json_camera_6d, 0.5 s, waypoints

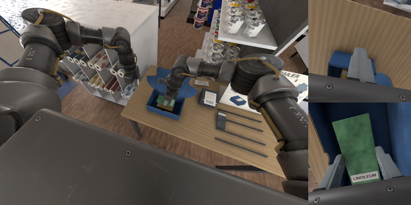R 85 -16 692, -13 48 87, 36 -79 49, 55. L -128 -116 686, 5 55 84, 32 -80 50, 0. Base. Camera 684, 0 -53 -85
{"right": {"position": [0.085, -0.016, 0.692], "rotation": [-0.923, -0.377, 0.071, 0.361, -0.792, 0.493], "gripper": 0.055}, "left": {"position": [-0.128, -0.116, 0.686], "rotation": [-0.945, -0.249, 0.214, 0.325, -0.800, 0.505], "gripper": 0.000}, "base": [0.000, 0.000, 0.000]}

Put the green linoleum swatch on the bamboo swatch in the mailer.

{"right": {"position": [0.085, 0.013, 0.741], "rotation": [-0.923, -0.377, 0.071, 0.362, -0.792, 0.493], "gripper": 0.040}, "left": {"position": [-0.128, -0.116, 0.686], "rotation": [-0.945, -0.249, 0.214, 0.325, -0.800, 0.505], "gripper": 0.000}, "base": [0.000, 0.000, 0.000]}
